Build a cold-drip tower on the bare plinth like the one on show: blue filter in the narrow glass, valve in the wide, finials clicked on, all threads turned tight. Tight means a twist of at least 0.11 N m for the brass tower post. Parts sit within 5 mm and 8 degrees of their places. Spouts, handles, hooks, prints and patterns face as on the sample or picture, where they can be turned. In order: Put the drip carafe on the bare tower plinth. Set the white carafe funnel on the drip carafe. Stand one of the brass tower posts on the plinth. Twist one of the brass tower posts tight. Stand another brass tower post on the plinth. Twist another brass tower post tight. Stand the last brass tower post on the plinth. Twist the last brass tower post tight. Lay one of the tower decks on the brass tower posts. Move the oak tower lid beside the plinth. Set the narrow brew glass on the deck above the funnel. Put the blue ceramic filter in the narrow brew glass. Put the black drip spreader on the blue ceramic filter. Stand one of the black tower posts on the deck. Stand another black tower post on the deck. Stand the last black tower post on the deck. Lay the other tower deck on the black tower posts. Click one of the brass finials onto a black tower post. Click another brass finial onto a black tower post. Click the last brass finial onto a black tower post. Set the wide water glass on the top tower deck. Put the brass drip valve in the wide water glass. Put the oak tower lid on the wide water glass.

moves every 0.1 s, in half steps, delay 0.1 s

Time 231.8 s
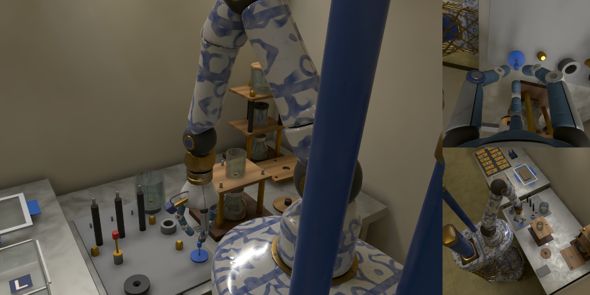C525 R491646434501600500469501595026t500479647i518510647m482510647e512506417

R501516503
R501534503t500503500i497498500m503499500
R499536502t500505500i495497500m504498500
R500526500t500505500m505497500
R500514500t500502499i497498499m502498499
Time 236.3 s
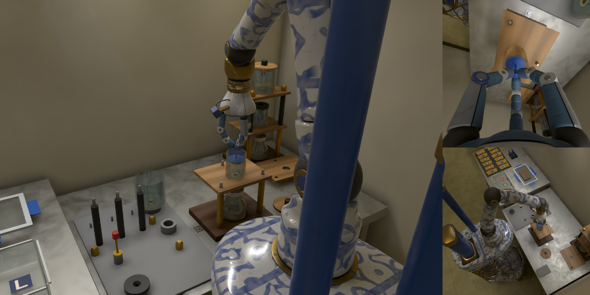C525 R513609478501600500464501593007t500487645i509505645m490506645e533499415

R500520500t500504498i494496497m506496497
R500514500t500501499i498499499m502499499
R500504500500502500500t500499500i501500500m499500500
Rt500499500i501501500m499501500
Rt500498500i502501500m498501500
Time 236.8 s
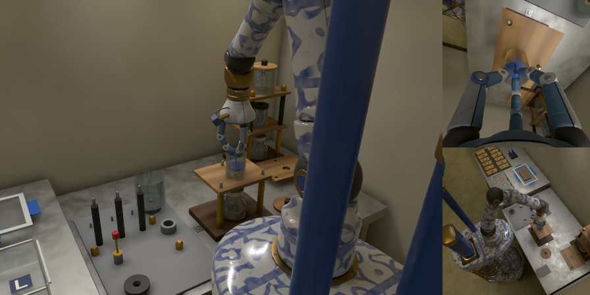C525 R513612478501600500465501594010t500485646i510506646m489506645e533500416

R500500500t500499500
hold
Ri503502500m498501500
Rt500499501i503502501m498502501
R500496500
R501478498
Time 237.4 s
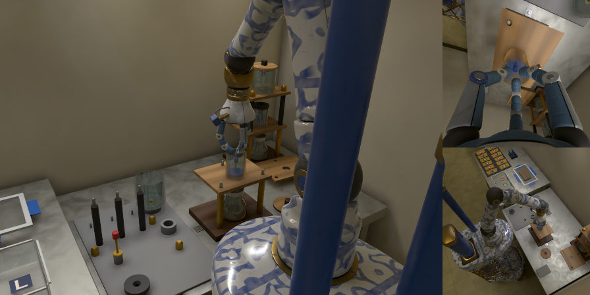C525 R513612478501600500465501594015t500484646i513507646m487508646e533500416

R495460492500498500500t500497500i504502500m496502500
R476460468500494500500t500491500i508505500m492504500
R454472442500490500500t500486500i512507500m487507500
R440494423500488500500t500483500i515509500m484509500
R438516419499488502500t500482500i517510500m483510500
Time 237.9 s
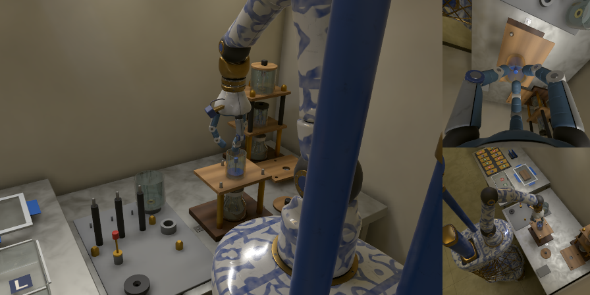C525 R506604469501600501460500592036t500473647i522513646m478513646e535496406

R437532421497488501500t500486500i514508500m487508500
R437540421497486501500
R440542423499486502500
R441546422499486502500
R442550424499486502500
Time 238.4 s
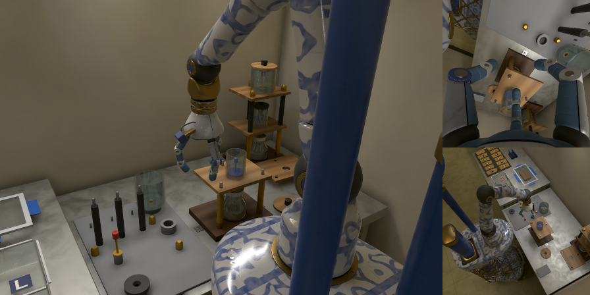C525 R489614448501600500449500586071t500456647i538522646m463522646e530497404

R442550427499488502500
R442554427499488502500
R442556427499486502500
R443558430499486502500
R445560431499486502500
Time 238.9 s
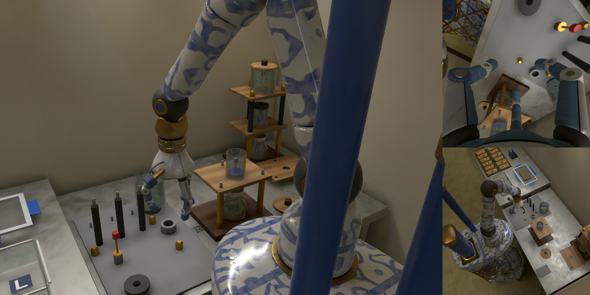C525 R473629428502600500439501579072t500456647i538522646m463522646e515502407

R448562433499488502500
R450566434499488502500
R454568442499488502500
R464566453499488502500
R477556469
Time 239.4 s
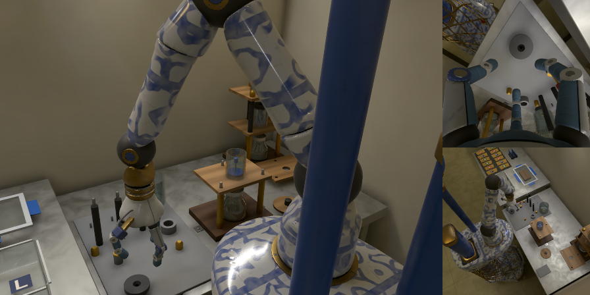C525 R460647411502600500430501571072t500456647i538522646m463522646e495513404

R488542482
R494520494
R500506500
hold
hold
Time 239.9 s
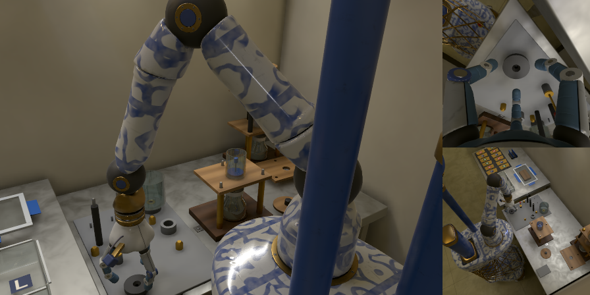C525 R457655407501600500429501570072t500456647i538522646m463522646e490517404

R500516500
R500534500t500503500i498499500m502499500
R500536500t500505500i496498500m504497500
R500526500t500505500
R502514501t500505500i496498500m504497500
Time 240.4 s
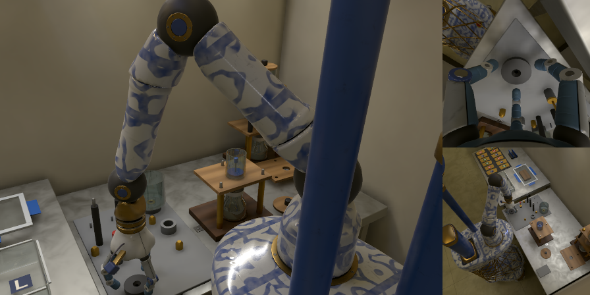C525 R457661407501600500429501570066t500459647i536521646m465521646e485522404

Rt500502500i498499500m501499500
Rt500506499i493496499m507496499
Rt500503500i497498500m503498500
Rt500505500i496498500m504498500
Rt500499500i500500501m499501500
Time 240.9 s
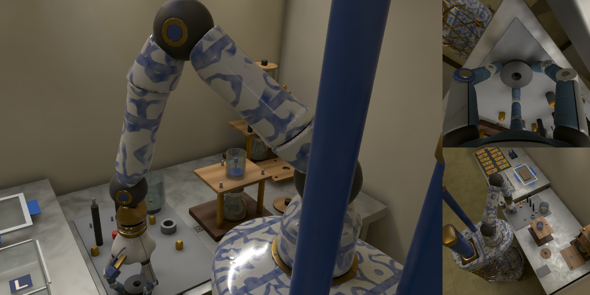C525 R458662408501600500429501570054t500466647i531518646m470517646e485522404

Rt500505499i493496499m506497499
Rt500510497i487492496m513493496
Rt500514496i483490494m517490494
R500498500
R500482500t500512496m514492495
R504460505
R516436520
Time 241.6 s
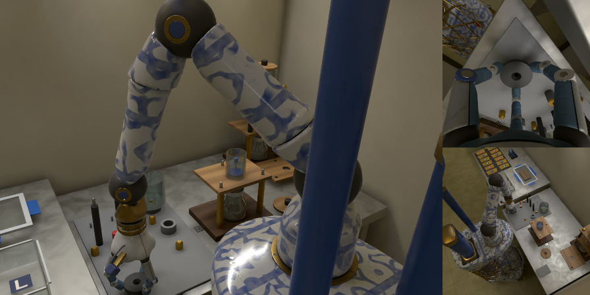C525 R458658408501600500429500570051t500467646i530517646m472516646e488519404

R529422536
R540418549498502499500
R546420558498504499500
R550428566
R553432570501502498500
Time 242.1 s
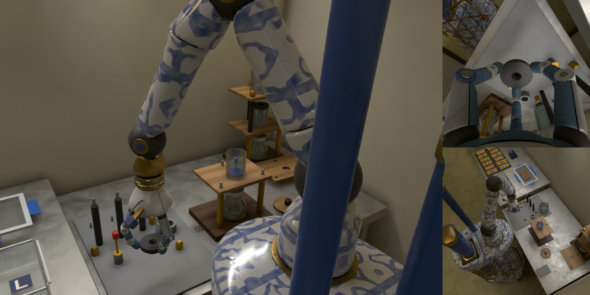C525 R468637421500600499430501571051t500467646i530518646m472517646e510505409

R554434571501504498500
R556438572
R559440574
R559444574501502498500
R560444577501504498500i485489494
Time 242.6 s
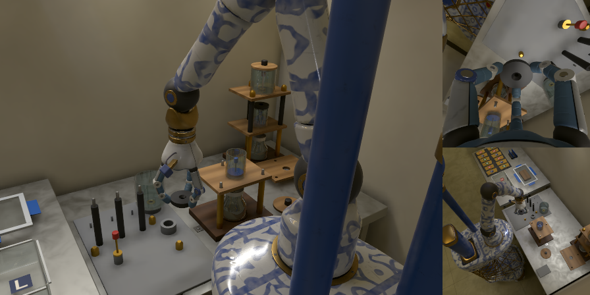C525 R484620441500600499431501573051t500467646i530518646m472517646e528498406

R560448577500504500500
R562452578
R562452581501504498500
R562458581
R564464582501502498500
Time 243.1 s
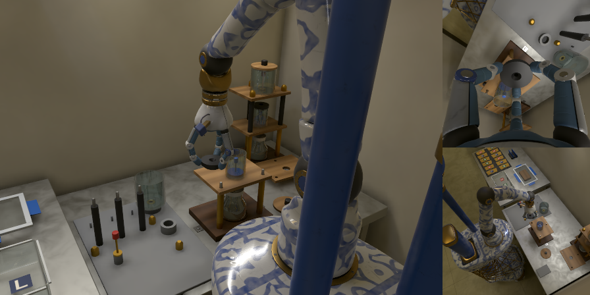C525 R501606462499600499434500575051t500467646i530517646m472517646e536496406

R562476581501502498500
R556490572501502498500
R537510550501502498500
R519524526
R506520509
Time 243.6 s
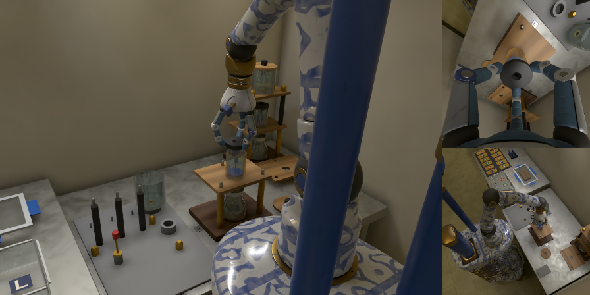C525 R513606478500600498435501576051t500467646i530517646m472517646e536498414

hold
hold
hold
hold
R500504500
R500508500
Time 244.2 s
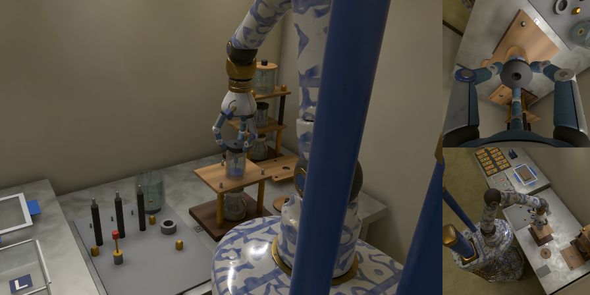C525 R513607478500600499435501576051t500467646i530517646m472517646e536499415

R500512500
R500512500
R500510500
R500510500i485491495m513492496
R500508500t500505499i493495498m506496499
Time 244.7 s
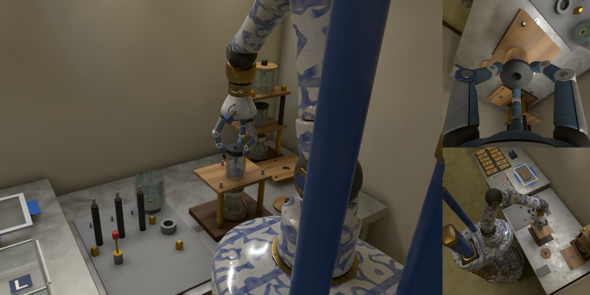C525 R513610478500600499435501576051t500467646i530517646m472517646e535499416

Rt500499500i500500501m500500501
Ri501500500m499500500
Rt500499500i502501500m499501500
Rt500498499m498501499
Rt500497500i503501500m497502500
Rt500493500i506503500m494504500
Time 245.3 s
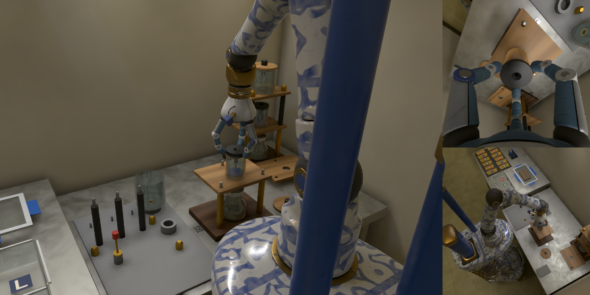C525 R513611478500600499435501576057t500463646i532518647m469518646e535499416

Ri505503500
Rm495503500
hold
R498486499
R492466497i499500500m500500501
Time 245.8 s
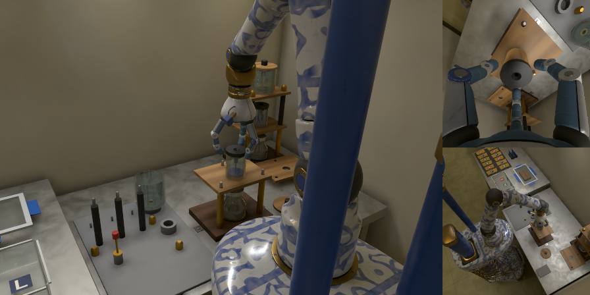C525 R513610478500600499435501576069t500458646i537521647m463522646e536499416

R468456487500494500500t500506500i495497500m505497500
R432462473500488500500t500511500i490494500m510494500
R407474464500484500500t500511500i490494500m510494500
R399488461498482499500t500511500i489494500m510494500
R398498463497480501500t500508500m507496500
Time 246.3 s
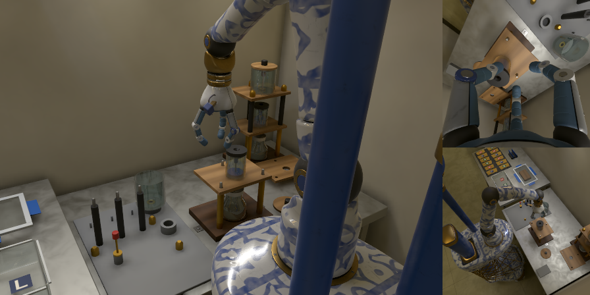C525 R495601471501600499427501568046t500469646i527515647m473516647e532498412

R396504462499480502500t500504499i495497498m505497498
R397510460499482502500t500501500i498499500m501499500
R397512460499482502500m500499500
R396516462501482503500t500505499i494496498m506496498
R397518460502482501500t500501500i499499500m501499500
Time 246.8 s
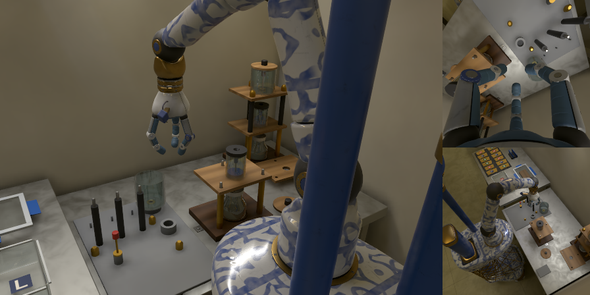C525 R466604460501600499416502554035t500474646i522513646m478513646e521502415

R399522461500482500500i498499500m501500500
R399526461499480502500t500504499i494496498m506497498
R402530463501480503500t500501501i500500501m500500501
R404534464501482503500t500502500i497499500m502499500
R408542465499482502500t500506498i493496497m507496497
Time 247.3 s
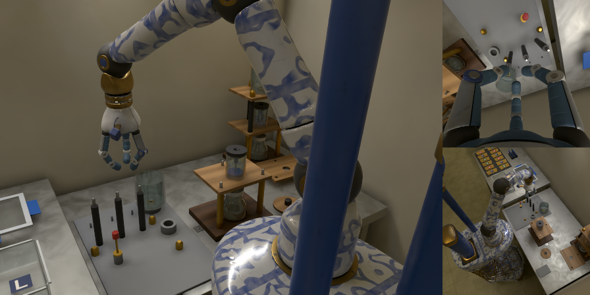C525 R439612450502600499407502538028t500477646i518510646m481511646e504512420

R418548469499482502500t500500501i502501501m499501501
R439548477501488503500t500499501
R465542487501494503500
R486528496i503502501
hold
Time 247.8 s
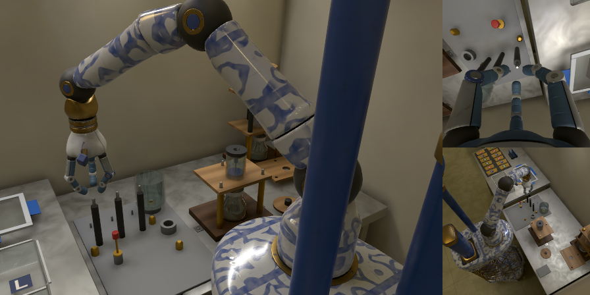C525 R425623445501600498404502529029t500477647i519511647m481511646e492522421

hold
hold
hold
R500518500
R500538500
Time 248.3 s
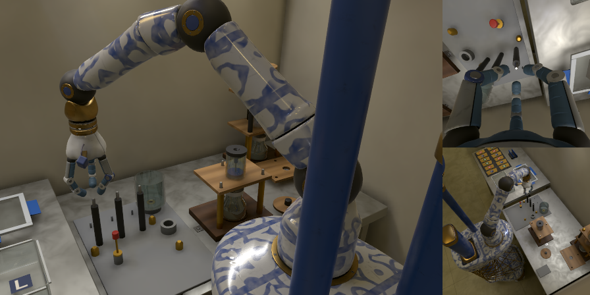C525 R425625445501600499404501529030t500477647i520511647m480512646e492523422

R500550500
R500552500t500503500i497499500m502499500
R500542500502500501500t500502499i497498499m502498499
R502528501t500509497i489493495m511493495
R502512501t500502500i498499500m503498500
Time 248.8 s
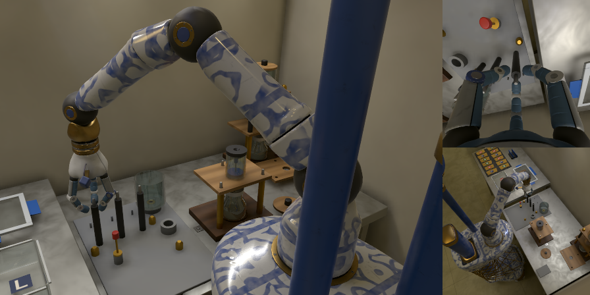C525 R425637445501600499404501529022t500481646i516509646m483509645e488528423

Rt500506498i492495497m507496497
R500500500t500511494i485492491m514492492
Rt500518490i478487484m521488485
Rt500516491i480489486m520489487
R500490500t500515492i481489487
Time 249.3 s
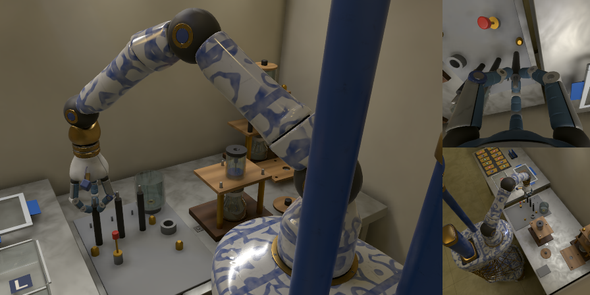C525 R425637445501600499404501529012t500485644i511507643m488507643e488528423

R500476500m519490488
R500458500
R502438501
R504420500
R506404502500502500500
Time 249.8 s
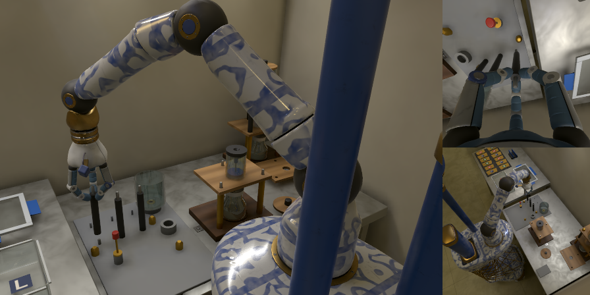C525 R425624445500600499404500529012t500485644i511507643m488507643e493522421

R514398504501504498500
R526398507499506497500
R539404513498506499500
R556414520500506500500
R571426522500506500500
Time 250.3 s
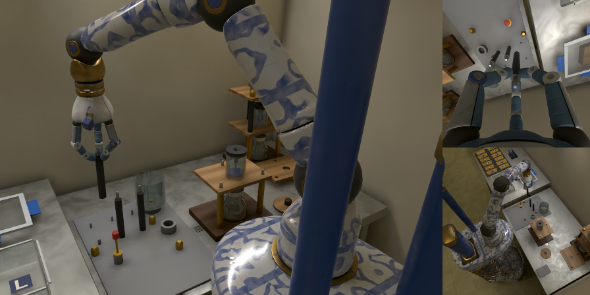C525 R434598448500600500406500534012t500485644i511507643m488507643e505510417

R583436527498506499500
R589448531499506497500
R594456532499506497500
R596462531499506497500
R598466532500508500500i482488488
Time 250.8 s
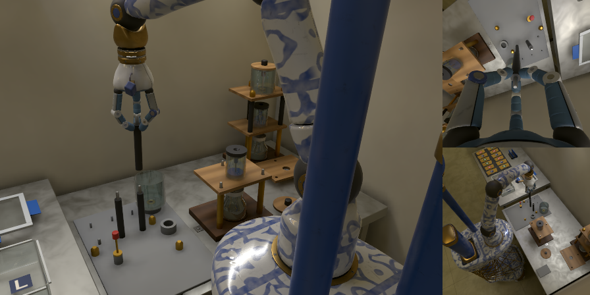C525 R458583455500600499408500539012t500485644i511507643m488507643e523500410

R598472532500508500500
R600474533499506497500
R597476534499506497500
R600480533499506497500
R602482534499506497500
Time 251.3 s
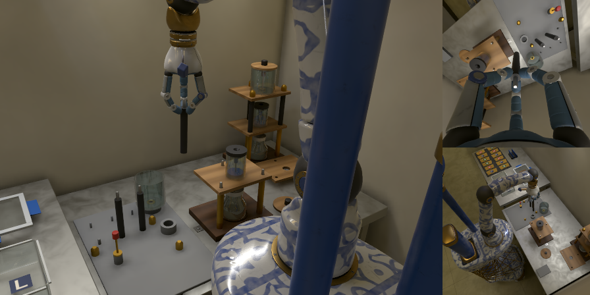C525 R484576464500600499410500544012t500485644i512507644m488507643e535496403

R602484534501506498500
R602486534501506498500
R603490533498506499500
R602496534498506499500
R602504534501508498500
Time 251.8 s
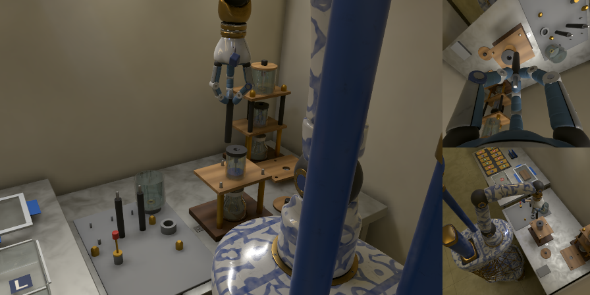C525 R512573473499600498413500549012t500485644i512507644m488507643e542495399

R595520533501508498500
R586544529499506497500
R561566523
R535580513501502498500
R514576504
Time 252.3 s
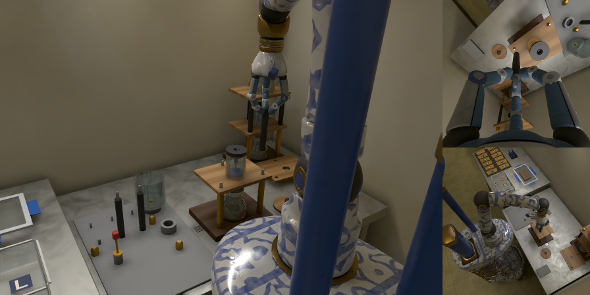C525 R532587480499600498416500554012t500485644i512506644m488507643e543495405

R503558502m518489488
R500534500
hold
R498502499
hold
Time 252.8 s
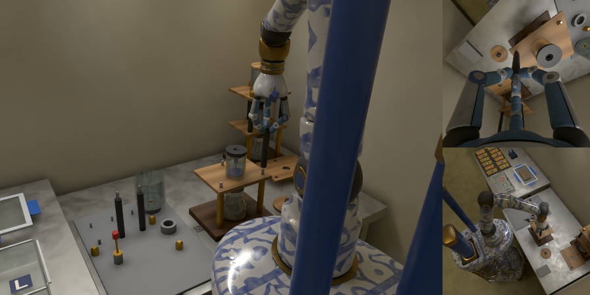C525 R532596480500600499416500554012t500485644i511506644m488506643e542496408

hold
R500500500
R499506502498500499500
R499510502497500498500
R497510501
R497508501
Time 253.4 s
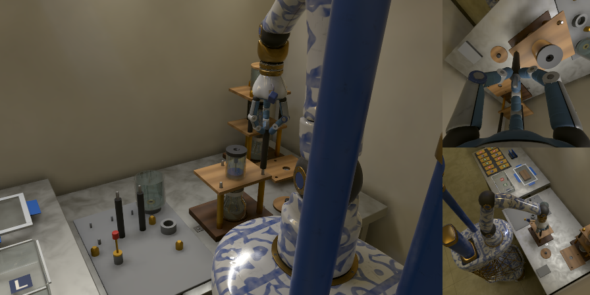C525 R532597480501600497416502554012t500485644i511506644m488506643e541497410

R500508500
R500510500
R500510500
R500510500
R500512500
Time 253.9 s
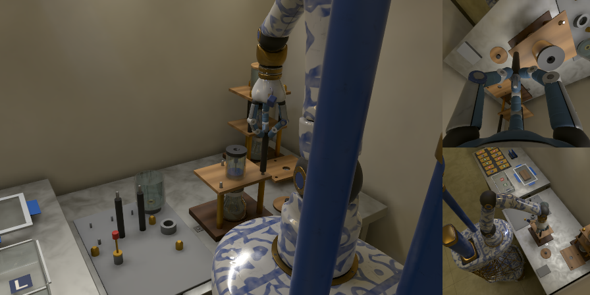C525 R532599480501600498416502554012t500485644i511506644m488506643e541497411

R500514500
R500516500
R500516500
R500516500
R500516500
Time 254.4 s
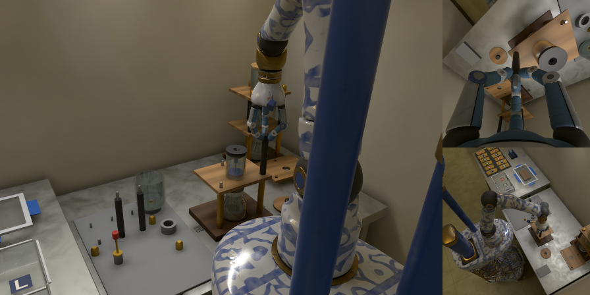C525 R532602480501600498416502554012t500485644i511506644m488506643e541497412

R501518498
R500524500i481489487
R499500502
hold
hold
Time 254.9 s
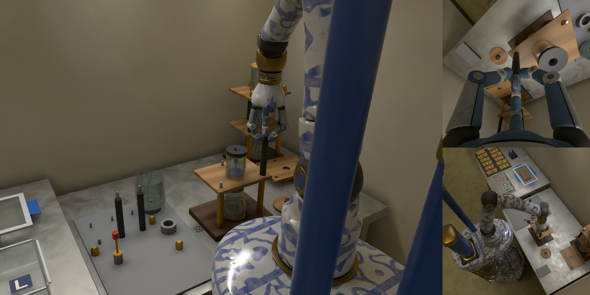C525 R532602480501600498416502554012t500485644i511506643m488506643e541497412

hold
hold
hold
R500500500
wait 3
R500502500t500513494i484491490m516491490
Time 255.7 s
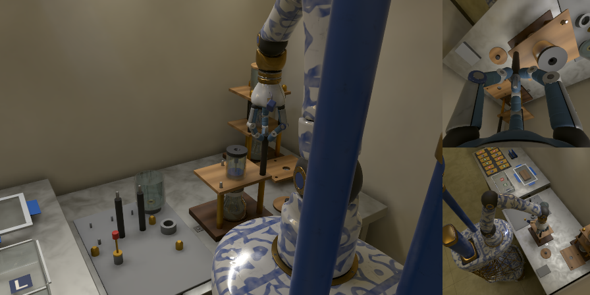C525 R532602480501600497416502554012t500485644i511506643m488506643e541497412

Rt500506497i493496496m507496496
R501502498t500499500i500500501m500500501
R501500498t500499500i501500500m499501500
R500482500t500498500i501501500m499501500
R498460499t500498500i502501500m498501500
R483440494t500496500i504502500m496502500
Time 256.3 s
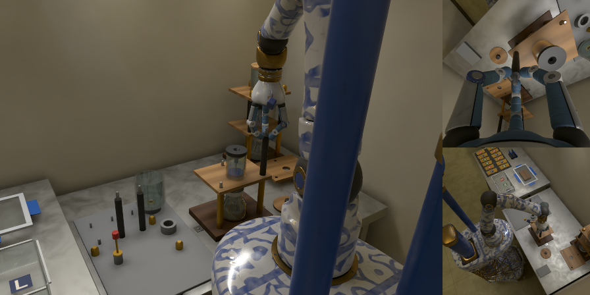C525 R532598480501600498416502554017t500482644i513508644m486507644e541497410

R463434488t500498501i504502501m497502501
R435454479498502499500t500498502i504503502m496502502
R412482474500504500500t500498502i503502502m497502502
R400500471500504500500i503502502
R400510471500504500500i502501501
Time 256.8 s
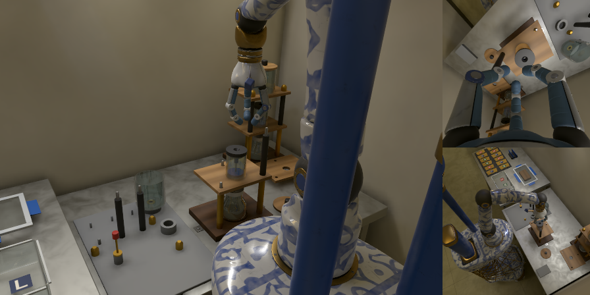C525 R513588474502600498417503555027t500478646i518511646m481510646e539496405

R400516471t500499500m499501501
R401518472501504503500
R404520472501504503500
R404524472501504503500
R404528472
